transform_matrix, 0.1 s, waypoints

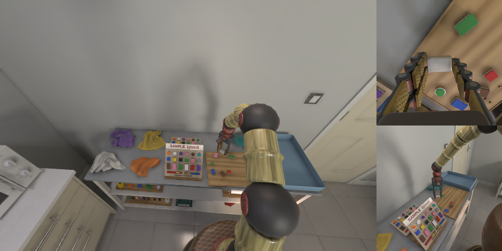R 608 -212 892, -1 -1 -100, -89 -47 1, 41. Base. Camera 59 170 1743, 70 -16 -69, -22 -98 0
matrix: 0.465 -0.885 -0.007 0.608 -0.885 -0.465 -0.006 -0.212 0.002 0.009 -1.000 0.892; gripper: 0.041
base: 0.000 0.000 0.000

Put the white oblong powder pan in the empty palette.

matrix: 0.249 -0.968 -0.002 0.646 -0.968 -0.249 0.003 -0.143 -0.003 0.001 -1.000 0.893; gripper: 0.036
